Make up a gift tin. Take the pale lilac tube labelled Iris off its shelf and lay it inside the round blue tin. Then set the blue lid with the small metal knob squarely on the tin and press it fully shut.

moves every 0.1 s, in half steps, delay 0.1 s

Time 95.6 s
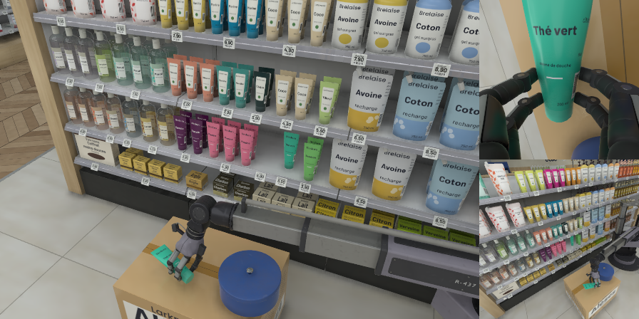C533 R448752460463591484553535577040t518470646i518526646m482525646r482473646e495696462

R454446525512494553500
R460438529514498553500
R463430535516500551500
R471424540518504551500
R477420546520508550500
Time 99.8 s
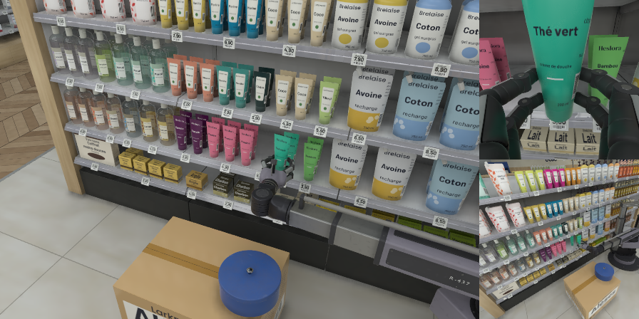C533 R536703541534502594594501466040t518471646i518526646m482525646r482473646e537701471

R500556500e498546502
R500548500e498548500
R500534500e498542500
hold
hold
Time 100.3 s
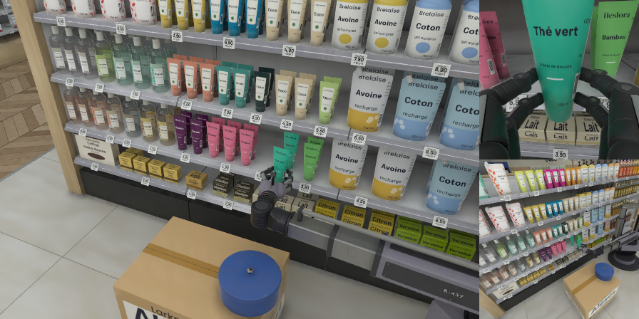C533 R536715541534502594594501466040t518471646i518526646m482525646r482473646e537713471

hold
hold
hold
R507500519
R515500539
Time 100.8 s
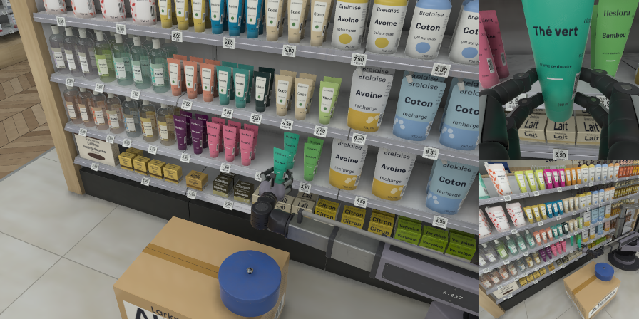C533 R536715541534502594594501466040t518471646i518526646m482525646r482473646e537714471

R522500558
R522500562
R522500560
R518500551
R519500545
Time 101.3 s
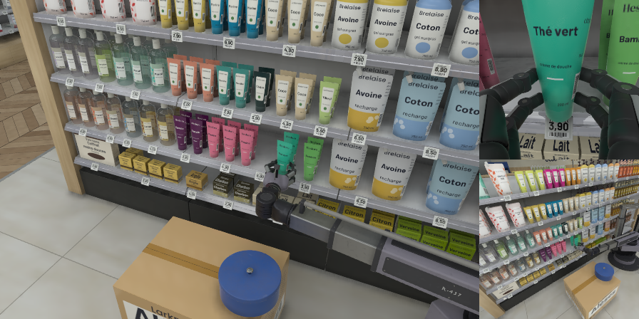C533 R542715557534502594594501466040t518471646i518526646m482525646r482473646e542714485

R513500537
R512504531498500500500
R508510525496500502500
R507514515494500504500
R504516506492500503500
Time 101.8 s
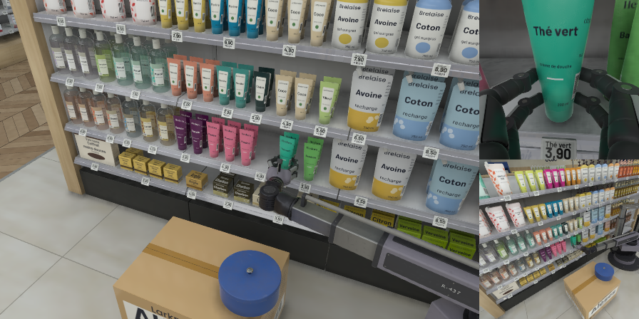C533 R544717564534504594594500466040t518471646i518526646m482525646r482473646e544714491

R500510500
R500504500
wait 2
R500500500t500517495i500476492m500477493r500525492
Rt500506499i500492498m500492498r500509498
Rt500499500i500501500m500501500r500499500
Rt500499500i500501500r500499500
Rt500498500i500501500m500501500r500498500
